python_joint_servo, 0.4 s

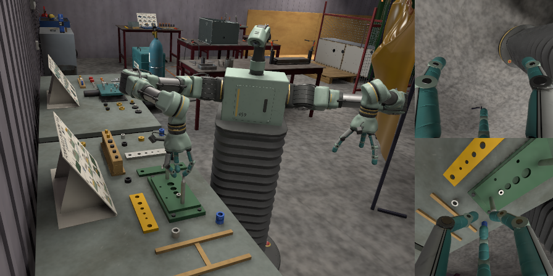R joints 106 49 -103 102 -109 100 60, 498 -251 177, 2 8 -100, -78 62 3, 24, tips 0 -20 147, 17 10 147, -18 10 147. L joints 122 86 -98 132 -122 135 -92, 290 403 228, 0 0 -100, 0 -100 0, 142, tips 0 82 147, 71 -41 147, -71 -41 147. Torso joints 379. Base. Camera 1469 -93 753, -91 -6 -41, -10 99 7
right.servo_j([1.853, 0.847, -1.791, 1.780, -1.900, 1.746, 1.041])
right.gripper.move(0.024)
right.move_thumb(0.000, -0.020, 0.147)
right.move_index(0.017, 0.010, 0.147)
right.move_middle(-0.018, 0.010, 0.147)
left.servo_j([2.135, 1.503, -1.711, 2.295, -2.134, 2.354, -1.612])
left.gripper.move(0.142)
left.move_thumb(0.000, 0.082, 0.147)
left.move_index(0.071, -0.041, 0.147)
left.move_middle(-0.071, -0.041, 0.147)
torso.move(0.379)
base.move(0.000, 0.000, 0.000)

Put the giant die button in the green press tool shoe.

right.servo_j([1.665, 0.595, -1.790, 1.206, -1.798, 1.728, 0.921])
right.move_thumb(0.000, -0.020, 0.146)
right.move_index(0.018, 0.010, 0.147)
left.servo_j([2.137, 1.506, -1.710, 2.298, -2.134, 2.357, -1.613])
